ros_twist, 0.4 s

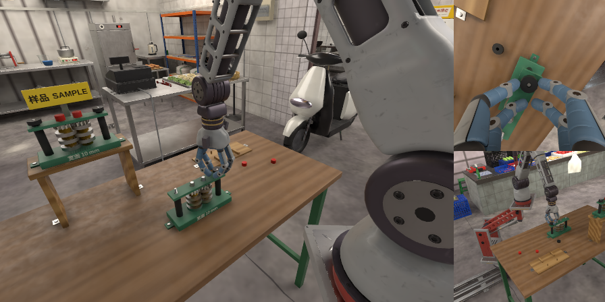R 572 -349 127, 0 0 -100, -93 36 0, 29, tips 18 -22 147, 18 23 147, -18 10 144, -18 -11 143. Base. Camera 501 223 516, 5 -87 -49, -100 -5 -2

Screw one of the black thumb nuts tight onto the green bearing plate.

twist: {linear: {x: -0.033, y: -0.003, z: 0.012}, angular: {x: 0.00, y: 0.00, z: 2.08}}
gripper: {position: 0.036}
thumb: {thumb_x: 0.000, thumb_y: -0.007, thumb_z: 0.000}
index: {index_x: 0.000, index_y: 0.004, index_z: 0.000}
middle: {middle_x: 0.000, middle_y: 0.030, middle_z: 0.006}
ring: {ring_x: 0.000, ring_y: -0.028, ring_z: 0.008}
cmd_vel: {linear: {x: 0.000, y: 0.000}, angular: {z: 0.000}}
